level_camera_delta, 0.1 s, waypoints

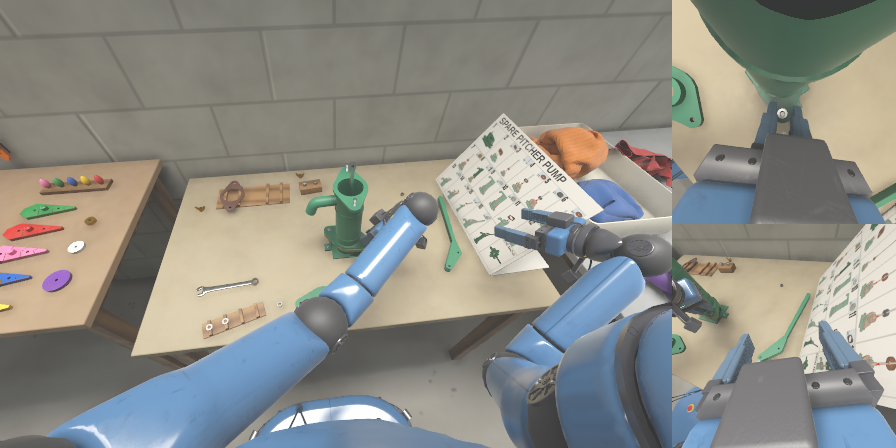R 437 517 424, -46 50 74, 85 0 53, 94. L 94 633 466, -40 87 30, 60 0 80, 21. Base. Camera 716, 0 78 63, 100 0 0

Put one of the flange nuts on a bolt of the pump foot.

R500500500 L507488497
